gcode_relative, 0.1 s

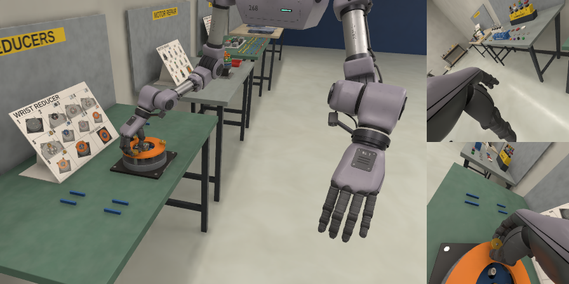R 424 -354 97, -1 1 -100, 98 -19 -1, 21, tips 14 29 125, 22 64 126, 5 65 125, -11 40 60, -27 37 55. L 592 425 300, 0 0 -100, -100 0 0, 96, tips 15 12 123, 26 -105 124, 5 -106 125, -16 -106 122, -40 -102 103. Base. Camera 1125 490 692, -73 -50 -46, -57 82 3

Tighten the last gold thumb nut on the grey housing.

T1 G91 G1 X1.0 Y-0.4 Z0.0 A0.1 B-0.2 C-11.8 S5.9
